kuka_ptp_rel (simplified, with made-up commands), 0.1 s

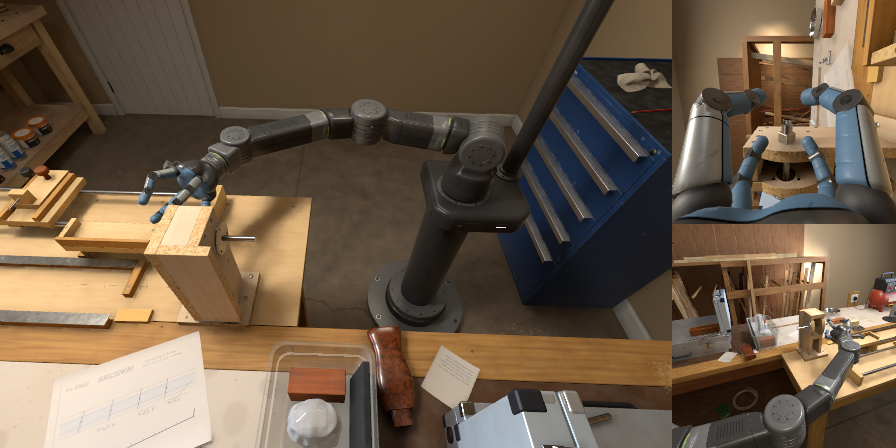R joints 105 85 90 46 -1 35 141, 364 -753 1068, 92 -40 0, 29 65 -71, 74, tips 0 -38 147, 37 0 146, -6 52 144, -49 7 144. Camera 794 -387 1560, -65 -2 -76, -3 100 1

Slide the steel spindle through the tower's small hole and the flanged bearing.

PTP_REL {A1 2.49, A2 -0.23, A3 0.36, A4 2.94, A5 -0.31, A6 -1.03, A7 0.17}
GRIP(66.5)
SET_middle({middle_x 2.8, middle_y -7.6, middle_z 0.1})
SET_ring({ring_x 0.9, ring_y -0.4, ring_z -0.5})
